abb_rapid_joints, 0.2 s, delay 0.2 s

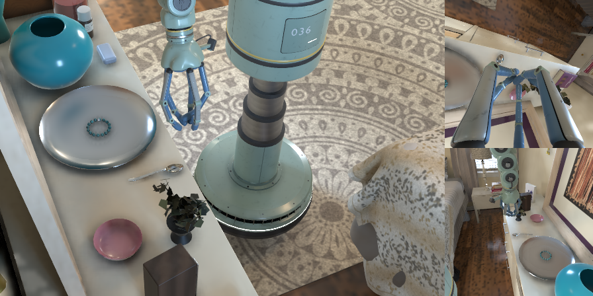R joints 61 15 10 25 19 9 -57, 337 -423 173, 40 -4 -92, 74 -57 35, 32, tips 0 -9 192, -12 4 177, 16 22 191, -17 24 191, -11 -4 192. Torso joints 294. Camera 1287 -854 1275, -58 32 -75, 42 90 6
MoveAbsJ [60.6,14.7,9.5,25.3,19.5,8.6,-56.5], vmax, fine, tool0;
g_MoveTo 31.8;
Set_thumb [0.0,-9.2,191.8];
Set_index [-11.8,3.8,177.5];
Set_middle [16.1,22.2,191.5];
Set_ring [-17.4,24.0,191.5];
Set_little [-11.0,-3.6,191.6];
Set_torso [294.2];

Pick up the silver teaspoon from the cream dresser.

MoveAbsJ [60.4,15.9,3.2,25.6,17.8,3.4,-55.1], vmax, fine, tool0;
g_MoveTo 31.4;
Set_thumb [0.0,-9.1,191.7];
Set_index [-11.9,4.3,177.3];
Set_middle [16.4,21.7,191.4];
Set_ring [-17.0,23.9,191.4];
Set_little [-10.5,-3.6,191.5];
